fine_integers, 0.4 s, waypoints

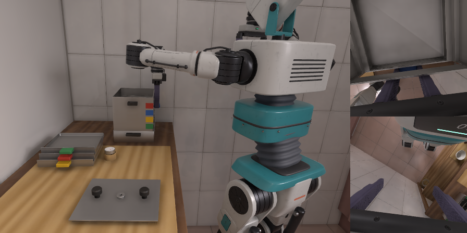R 290 -92 392, 0 0 -100, 0 100 0, 128. L 523 273 164, 0 0 -100, 92 -40 0, 43. Base. Camera -525 716 460, 84 -44 -30, -46 -89 4
29032,-9241,39153,-11,31412,20,12800,52288,27335,16449,26222,17242,0,4338,0,0,0

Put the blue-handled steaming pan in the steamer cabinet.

29044,-9254,39130,-9,31413,18,12800,52327,27425,16343,26223,17244,5,7038,-2,-1,-4
